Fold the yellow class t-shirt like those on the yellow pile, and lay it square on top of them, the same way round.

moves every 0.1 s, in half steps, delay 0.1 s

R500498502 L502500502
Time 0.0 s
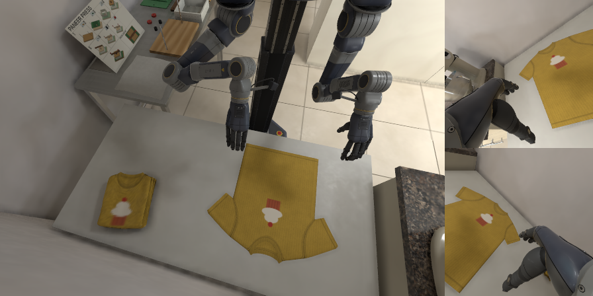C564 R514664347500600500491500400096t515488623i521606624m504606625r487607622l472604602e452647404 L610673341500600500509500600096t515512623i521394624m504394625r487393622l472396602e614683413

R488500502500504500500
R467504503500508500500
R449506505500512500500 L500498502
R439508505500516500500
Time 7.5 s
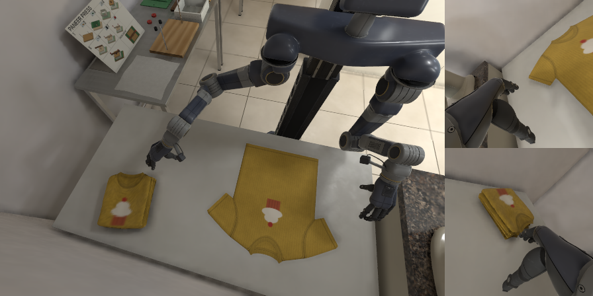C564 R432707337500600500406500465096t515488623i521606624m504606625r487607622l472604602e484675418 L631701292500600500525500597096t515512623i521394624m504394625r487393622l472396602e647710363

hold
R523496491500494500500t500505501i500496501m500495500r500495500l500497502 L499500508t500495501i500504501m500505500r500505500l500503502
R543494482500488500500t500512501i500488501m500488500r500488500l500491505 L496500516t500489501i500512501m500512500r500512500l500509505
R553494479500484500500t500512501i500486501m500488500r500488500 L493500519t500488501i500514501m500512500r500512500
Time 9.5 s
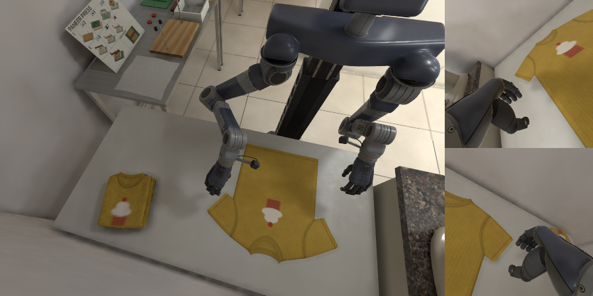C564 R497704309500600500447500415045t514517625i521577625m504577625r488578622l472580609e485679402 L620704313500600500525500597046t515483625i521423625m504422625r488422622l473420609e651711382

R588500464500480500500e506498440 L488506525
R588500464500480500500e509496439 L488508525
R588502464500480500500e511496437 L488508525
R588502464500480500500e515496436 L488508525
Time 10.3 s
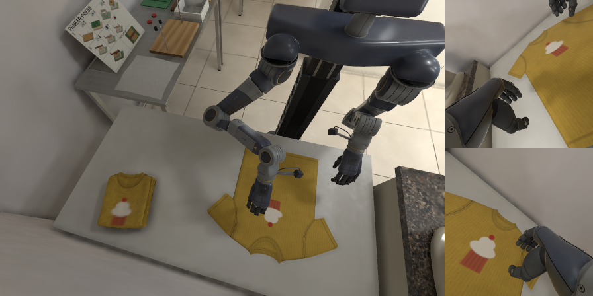C564 R536706292499600500475500403046t514517625i521577625m504577625r488578622l472580609e490677374 L615707324500600500525500597046t515483625i521423625m504422625r488422622l473420609e657709392

R586504466498482500500e535490440 L491510523
R583504467498482500500 L491510523
R581504467500480500500 L489510523
R579504469500482500500 L491512521
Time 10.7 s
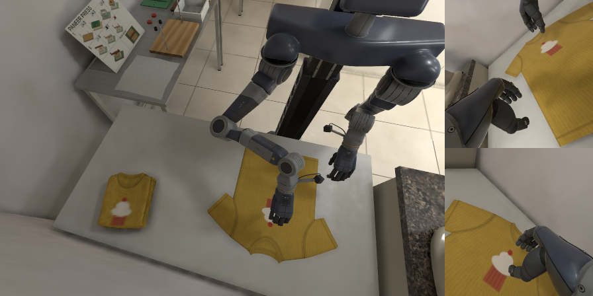C564 R555707284500600501490501400046t514517625i521577625m504577625r488578622l472580609e498675361 L612709329500600500525500597046t515483625i521423625m504422625r488422622l473420609e661707397

R577504471498482500500e541488453 L491514519
R575506472498482500500e538486457 L491514519
R573506472498482500500e542488462 L491516519
R568506473498484498500e543490466 L491518519
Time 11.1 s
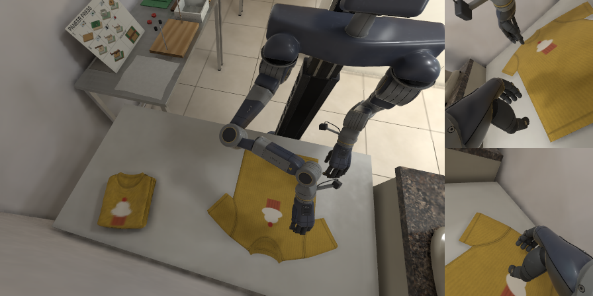C564 R572709277499600501504501400046t514517625i521577625m504577625r488578622l472580609e507672350 L610713333500600500525500597046t515483625i521423625m504422625r488422622l473420609e665705400

R566506475500484498500e543490468 L492518517
R564512477500486500500e545492470 L493518517
R562518478498490500500e544494476 L494516515
R557526480498490500500 L492516515
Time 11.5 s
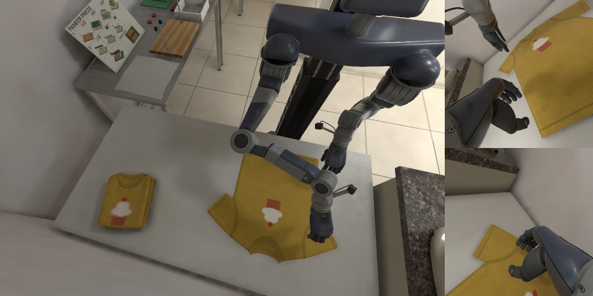C564 R589712270500600501516501401046t514517625i521577625m504577625r488578622l472580609e520669341 L608717336500600500525500597046t515483625i521423625m504422625r488422622l473420609e670702405

R553530481498490500500 L494518515
R549534485498492500500 L494518513
R547534484498492500500 L494514511
R542532486500492498500 L494514511
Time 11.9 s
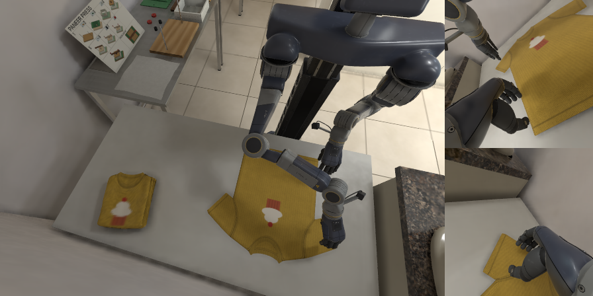C564 R600719266499600500524500403046t514517625i521577625m504577625r488578622l472580609e530670338 L607721339500600500525500597046t515483625i521423625m504422625r488422622l473420609e672700407

R538528487500494498500 L494512511
R521516493498496500500 L497506508
L499502504
hold
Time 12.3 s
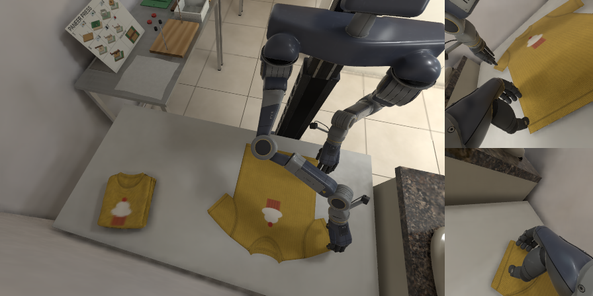C564 R606724264499600501527501404046t514517625i521577625m504577625r488578622l472580609e536671337 L606723340500600500525500597046t515483625i521423625m504422625r488422622l473420609e673700408

hold
R500498502
hold
R499506504 L500506502
R499518506 L500520500
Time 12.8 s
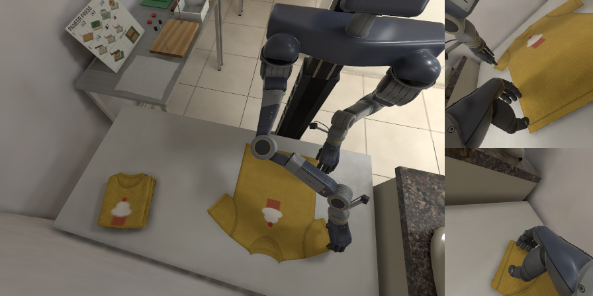C564 R605723264500600500527500404046t514517625i521577625m504577625r488578622l472580609e536671337 L606723340500600500525500597046t515483625i521423625m504422625r488422622l473420609e673699408

R499526506 L500528502
R499524504e502504502 L500526502
R500518502 L502520502
R498512500 L500514502
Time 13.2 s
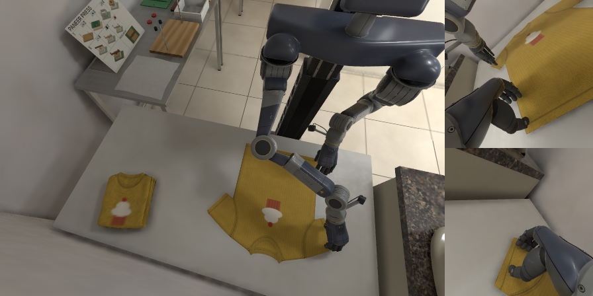C564 R605729264500600500527500404046t514517625i521577625m504577625r488578622l472580609e536672338 L606728340500600500525500597046t515483625i521423625m504422625r488422622l473420609e675698410

R500510502 L500510502
R500508502 L500508502
L500504502
L500502502
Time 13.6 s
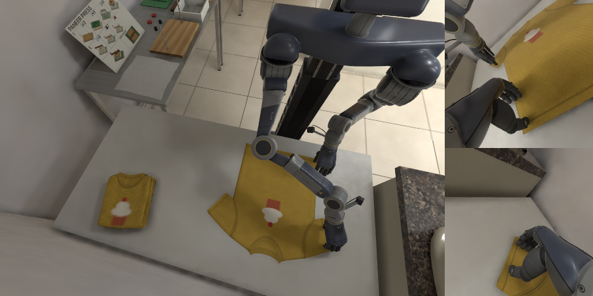C564 R605731264500600500527500404046t514517625i521577625m504577625r488578622l472580609e536673338 L606731340500600500525500597046t514483625i521423625m504422625r488422622l473420609e675697411

hold
Rt501500499
Rt501500500 Lt501500500
R500502502t501505499i500498500m500499500r500494500l500494500 L500502500t501495499i500502500m500501500r500506500l500506500
R500504502t501517497i500492499m500496499 Lt502484497i500507499m500503499
Rt503530492i500485497m500493498 L498504498t503471493i500514498m500507499
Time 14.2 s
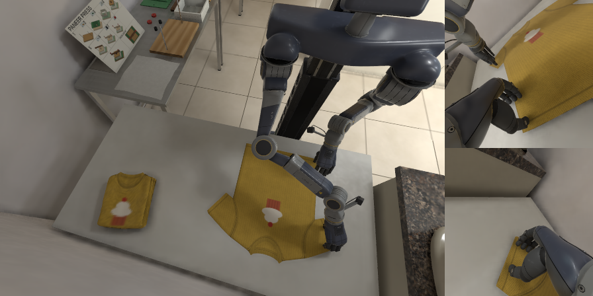C564 R605731264500600500527500404038t515522623i521575625m504576625r488574622l472575609e536673338 L606731340500600500525500597038t515478624i521425625m504424625r488426622l473425609e675697411

Rt504540484i499477494m500488497r500497500l500498500 L498502498t504461484i499522494m500512497r500503500l500502500
Rt504531486i499481495m500488498r500496500l500496500 L498502498t503467485i499521494m500512497r500504500l500504500
Rt501513495m500491499r500493500l500494500 L498500498t501485493i500513496m500510498r500507500l500507500
Rt501507498i500490498m500495500r500493500l500493500 L498500498t500495499i500510498m500505500r500507500l500507500
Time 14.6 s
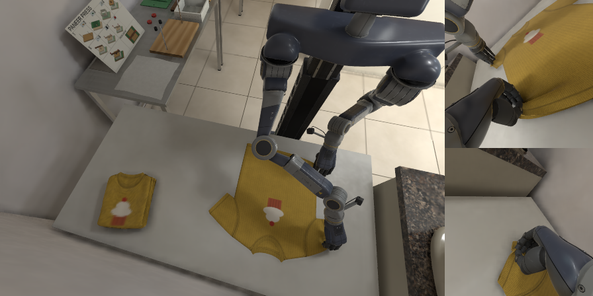C564 R605732264500600500527500404000t517550616i520562623m504563622r488568622l472570609e537673338 L606731339500600500525500597000t518448615i520438623m504437622r488432622l472430609e674698410

Rt500503500i500491498r500494500l500494500 L498500498t500499501i500509498m500503501r500506500l500506500
Rt500501501i500491498m500498500r500495500l501494500 L498500498t499500502i500508499r500505500l500505500
Rt499497503i500494499m500499501r500496500 L498500498t499502503i500505500m500501501r500504500l500504500
Rt500503499i500490497m500498500 L500502498t500499500i500505499m500502500r500504500l500504500
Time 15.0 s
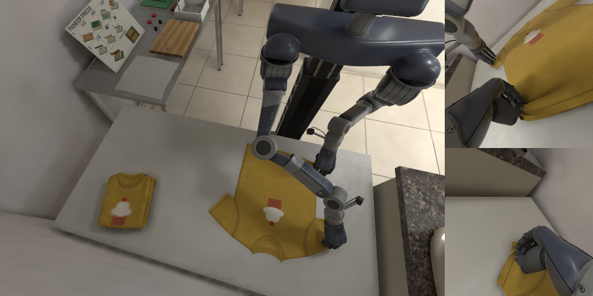C564 R605731264500600500527500404000t517549617i521562624m504561623r488562622l472563609e536673338 L606731338500600500525500597000t517451618i521442623m504439623r488438622l472436610e674698410

Rt500505499i500490497m500497500r500498500l500498500 L501502496t500500501i500503499m500502500r500504500l500503500
Rt502515493i499485495m500494499r500498500 L499500496t501494498i500506498m500504500l500503500
Rt502517491i499484494m500494498l500498500 L498500498t501492497i500507498
Rt503523486i499479491m501492497r500498500l500498500 L498502498t503481490i499513495m500507498r500502500l500502500
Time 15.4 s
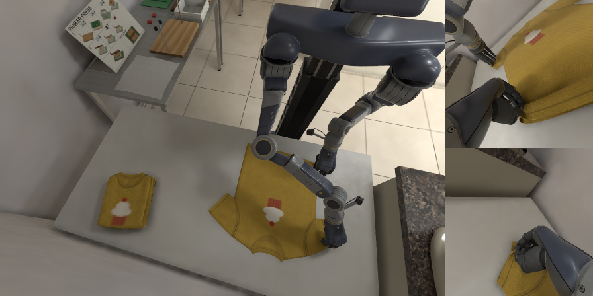C564 R605731264500600500527500404000t517549619i520561624m504558623r488559622l473561609e536673338 L605731337500600500525500597000t516452620i521443624m504441624r488443622l472441610e673699409

Rt504524485i500478491m501493497r500498500l500498500 L499502496t503480488i499515494m500507497
Rt504525485i500477491m501493497l500498500 L499500496t504475485i499519492m501508497r500502500l500502500
Ri499476490m500492497r500498500 L498502498t505476484i498520491m501508496
Rt504524485i498476490r500498500l500498500 L498500498t505479486m501507497r500502500l501502500
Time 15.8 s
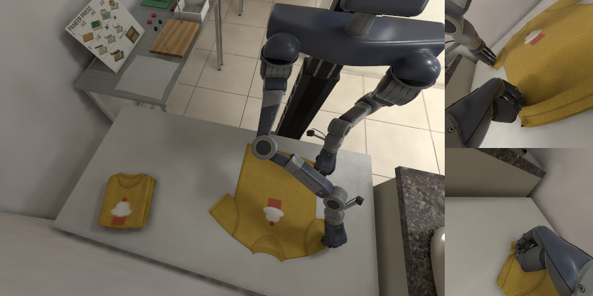C564 R606731264500600500527500404000t516551618i519561625m504556623r488557622l472558609e536673338 L605731336500600500525500597000t516440614i525452621m504447622r488445622l472443610e672700408

Ri501474489m501491496r500498500l500498500 Lt503490494i496506498m500506498r500503500l501503500
Rt506525484m501491496r500498500 Lt498525514i498489507m499496504r500504500l500504500
Rl500499500 L500500502t498522514i498492506m499498504r500506500l500506500
R499504504m500495498l500499500 Lt500520512i498497503m500500503r500505500l500505500
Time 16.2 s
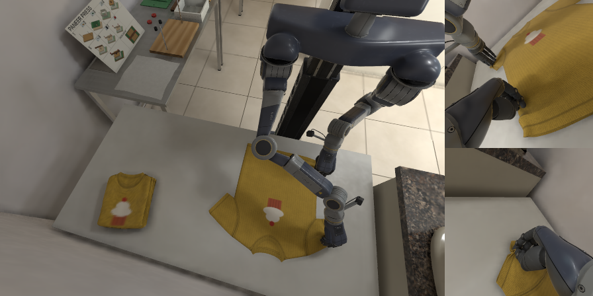C564 R605731264500600500527500404000t517554617i525559625m505551621r488554622l472556609e536673338 L605731336500600500525500597000t515437614i523451624m504449623r488448622l472447610e672700408

Ri495476490r500499500l500498500 Lt501517510i499502501m500503502
Rt505516489m500494498r500498500 Lt501516508i499504499m501505500
Rt505514491 Lt502511505i498506498m501503499
Rr500498500l500499500 Lt504494496i497516493m501508495
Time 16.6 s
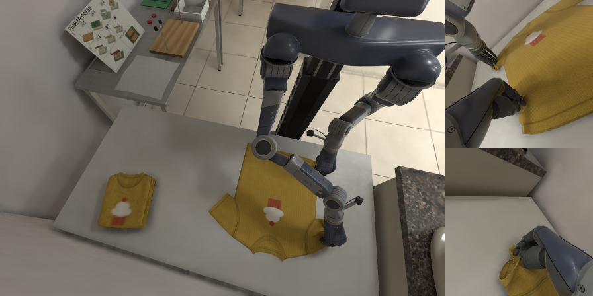C564 R605732264500600500527500404000t512562613i520549622m503550622r488553622l472554609e536673338 L605731336500600500525500597000t514438618i523448626m503450626r488453622l472451610e672700408

Rt508515490i500485492m501495498l500498500 L500500502500500500500t506481486i496524488m502512493
Lt506478484i495524487m502513492
Li495520489m502509495
Lt507482487m502506496
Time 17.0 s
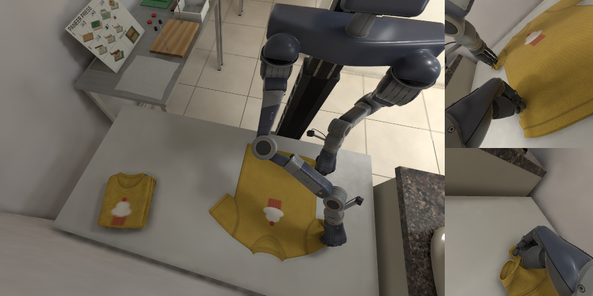C564 R605732264500600500527500404000t512562614i520549622m503550622r488551622l472553609e536673338 L605731335500600500525500597000t513434615i521454624m504456622r488453622l472451610e672700408

Ri499485493
hold
Lm501505498
Ri498485492m502494497r500499500
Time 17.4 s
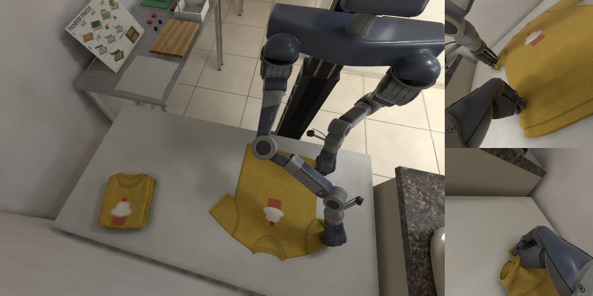C564 R605732264500600500527500404000t514563613i522549622m503550622r488551622l472552609e536673338 L605731336500600500525500597000t514434614i521454623m504457621r488453622l472451610e672700408

Rt506515490 Lm501505497
Rm501494497
Lt505484488
hold
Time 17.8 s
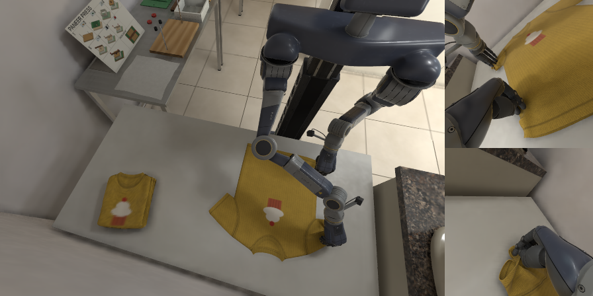C564 R605732264500600500527500404000t514563614i521549622m504550622r488550622l472552609e536673338 L605731336500600500525500597000t513433614i521455623m505460620r488453622l472451610e672700408

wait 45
L501490504500508500500t507486490i497517490m500502499
L501480506500516500500t505503501i499505497m499493503r499491501l498492501
L501478508500520500500t502530509i501484502m498480505r499478502l498480501
L503480508500522500500t499545511i500472503m500471506r500479500l499476500
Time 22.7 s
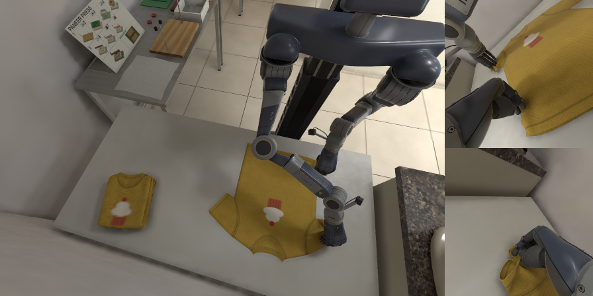C564 R605732264500600500527500404000t514564614i521549622m504550622r488550622l472552609e536673338 L605729336500600500531500595000t515432613i522455623m505459620r487451622l472449610e673699408

L501484508500524500500t499544512i501475503m498471506r501487499l501485499
L501490508498526500500t498543514i502475504r501491498l501492499
L501494506498528500500t498544516i503474505l502495499
L501496506500528500500t497544516i503473506m497472511
